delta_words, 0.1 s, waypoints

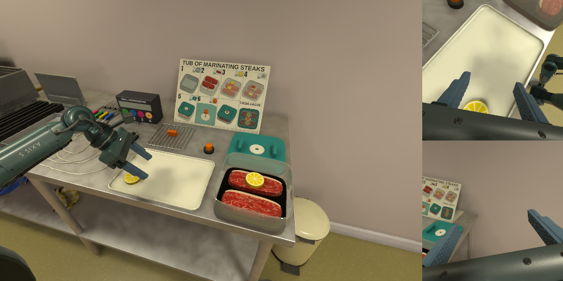R 410 141 229, 8 13 99, 93 -36 -3, 110. L -197 416 414, 60 80 6, 11 -1 -99, 71. Base. Head 14 38. Camera 1329, 0 61 79, 100 0 0

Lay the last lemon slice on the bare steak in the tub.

R right 0 L left 62 down 14 away 6 ccw 2 B500499500 E496501
